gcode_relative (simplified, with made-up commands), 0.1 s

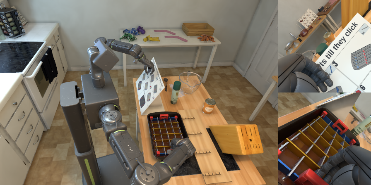R 401 -310 983, 0 -1 -100, 26 97 -1, 9, tips 12 29 104, 20 50 105, 5 50 105, -9 36 47, -18 35 43. L 444 226 1173, 5 -3 -100, -90 43 -6, 9, tips 13 -29 104, 20 -50 106, 5 -50 105, -8 -33 55, -18 -33 50. Base. Camera -1 -769 1894, 27 72 -64, 94 -33 3

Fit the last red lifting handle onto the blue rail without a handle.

T1 G91 G1 X0.0 Y0.0 Z0.0 A0.0 B0.0 C0.0 S0.0
T1 M100 (thumb) -0.3 -1.3 1.0
T2 G91 G1 X0.0 Y0.0 Z0.0 A0.0 B0.0 C0.0 S9.1
